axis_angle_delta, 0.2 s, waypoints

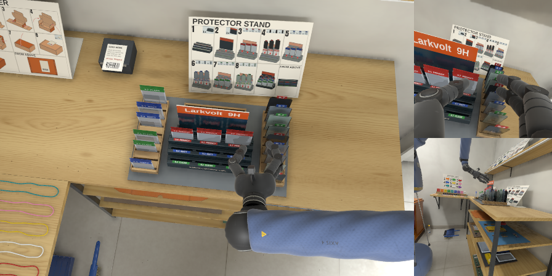R 812 -248 1106, 89 -21 -42, -14 -97 18, 56, tips 0 -40 177, 15 38 178, -15 40 179. Base. Camera 447 -66 2200, 36 -3 -93, -10 -100 0

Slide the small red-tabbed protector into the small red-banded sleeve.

position: -2.1 -2.6 -1.5; rotation: -0.93 0.35 0.14 1.4; gripper: 4.8; thumb: 0.0 0.7 -0.2; index: 0.0 -0.6 -0.2; middle: 0.0 -0.6 -0.2
base: 0.0 0.0 0.0
